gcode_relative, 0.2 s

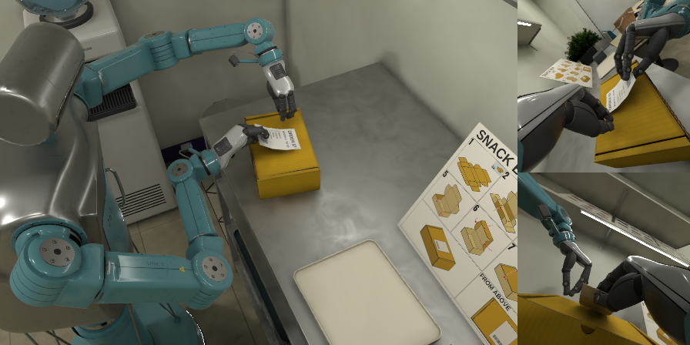R 531 139 966, 82 38 -42, 50 -14 86, 0, tips 15 39 124, 21 50 126, 4 51 126. L 608 210 952, 4 -14 -99, -27 95 -15, 0, tips 15 -40 125, 22 -51 125, 4 -51 125. Base. Camera 392 -746 1788, 9 68 -73, 97 -22 -8

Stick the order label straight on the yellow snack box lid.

T2 G91 G1 X0.0 Y-0.9 Z-10.8 A0.2 B0.1 C-0.1 S0.0
T2 M100 (thumb) 1.4 -14.8 -7.0
T2 M100 (index) -1.0 10.5 -4.3
T2 M100 (middle) 0.0 5.3 -3.0
